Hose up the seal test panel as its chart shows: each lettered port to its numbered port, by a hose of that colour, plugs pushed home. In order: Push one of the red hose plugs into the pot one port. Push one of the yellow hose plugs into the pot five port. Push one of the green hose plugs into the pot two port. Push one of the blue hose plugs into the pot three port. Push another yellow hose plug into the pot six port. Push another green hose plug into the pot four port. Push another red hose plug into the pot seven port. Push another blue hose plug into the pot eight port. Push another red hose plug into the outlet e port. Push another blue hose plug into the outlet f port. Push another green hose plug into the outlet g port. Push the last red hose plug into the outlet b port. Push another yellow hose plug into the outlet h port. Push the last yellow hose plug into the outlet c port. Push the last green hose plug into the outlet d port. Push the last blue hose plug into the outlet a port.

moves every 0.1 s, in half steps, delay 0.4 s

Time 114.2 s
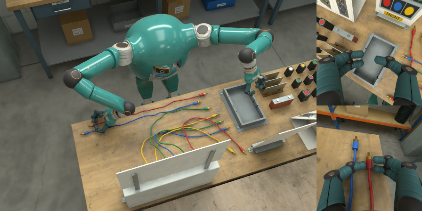C560 R419873433419557491473477594013t500484630i512514631m488514631e405801457 L627828456540588476428515432022t500520630i512481631m488481631e643808525

R497504503i500495500
Ri500495499
Ri500495500
Rt500502500i500499500
Rt500509496i500495497m500494498
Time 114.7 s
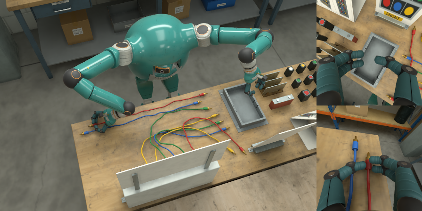C560 R419873434419557491473477594008t500484630i512507631m488512630e405801457 L627828456540588476428515432022t500520630i512481631m488481631e642808525

Rt500506500i500497500m500496501
R499502502t500503499i500498499m500498500
R499498502t500510495i500494497m500492496
R498494500t500517489i500488492m500486492
R500476498t500519486i500487491m500484490
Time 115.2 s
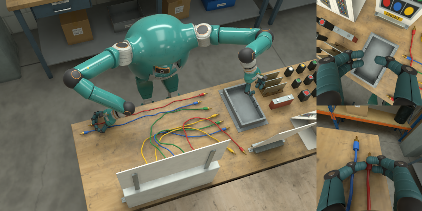C560 R419873434418557491473477594003t500486629i512501629m488512630e405801457 L627828456540588476428515432022t500520630i512481631m488481631e642808525

R502456493500498500500m500482490
R510452475500488498500t500518487e492480517
R517462454499476494500i500491493
R524468440499466494500t500518487m500481489
R527470434496464493500
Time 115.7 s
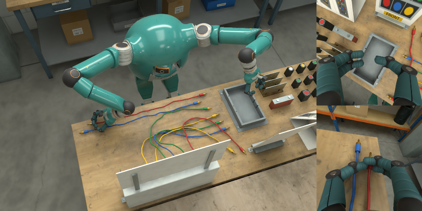C560 R419869433418557491473476593000t500489629i512496628m488514631e405800458 L627828456540588476428515432022t500520630i512481631m488481631e642808525

R528470429496464493500
R528470429498464490500
R530472431498462490500
R533474434496462491500
R536478439496464491500
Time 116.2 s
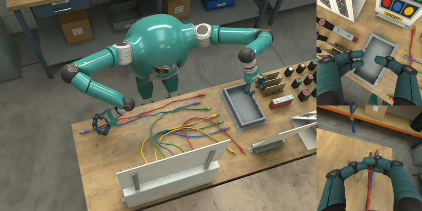C560 R425859419427561471449480584000t500489630i512495628m488514632e403797462 L627827456540588476428515432022t500520630i512481631m488481631e642808525

R539480443496464491500
R542482446498462492500
R545484449498462492500
R547484449496464491500
R547484449496464491500
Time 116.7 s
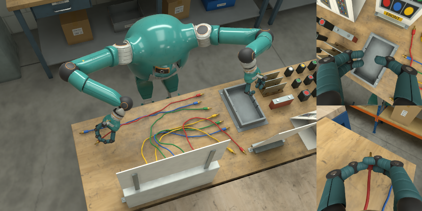C560 R434852401446566447423487563000t500489630i512495628m488514632e401797464 L627828456540588476428515432022t500520630i512481631m488481631e642808525

R547486451498462490500
R546488453498462490500
R543490458498464490500
R543494465498464490500
R540500471498464490500
